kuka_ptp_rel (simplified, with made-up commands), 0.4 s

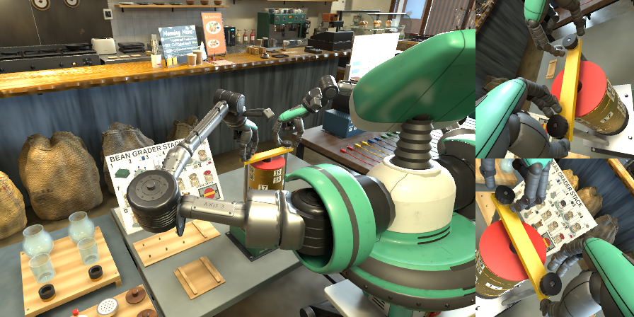R joints 117 38 -92 104 93 -61 25, 500 -5 363, -1 1 -100, 71 70 1, 39, tips 13 19 124, 24 74 125, 6 73 125, -10 42 58, -22 41 52. L joints 97 65 -68 117 95 -73 6, 467 158 363, 2 1 -100, -68 73 -1, 38, tips 14 -20 124, 24 -72 125, 6 -74 125, -10 -42 58, -22 -41 53. Torso joints 236. Base. Camera -316 529 790, 82 -35 -45, -39 -92 1

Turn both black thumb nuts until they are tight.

R: PTP_REL {A1 0.70, A2 -0.38, A3 0.96, A4 -0.88, A5 1.11, A6 -1.25, A7 -0.50}
R: GRIP(41.8)
R: SET_thumb({thumb_x -0.3, thumb_y 3.2, thumb_z 0.1})
R: SET_index({index_x 0.3, index_y -1.9, index_z 0.0})
R: SET_middle({middle_x 0.0, middle_y -1.9, middle_z 0.0})
R: SET_ring({ring_x 0.1, ring_y -1.6, ring_z 5.6})
R: SET_little({little_x 0.2, little_y -1.1, little_z 4.3})
L: PTP_REL {A1 0.87, A2 -0.59, A3 0.68, A4 -0.78, A5 0.74, A6 -1.25, A7 0.03}
L: GRIP(41.1)
L: SET_index({index_x 0.0, index_y -1.2, index_z -0.2})
L: SET_ring({ring_x 0.1, ring_y 1.0, ring_z 4.0})
L: SET_little({little_x 0.5, little_y 1.1, little_z 4.3})
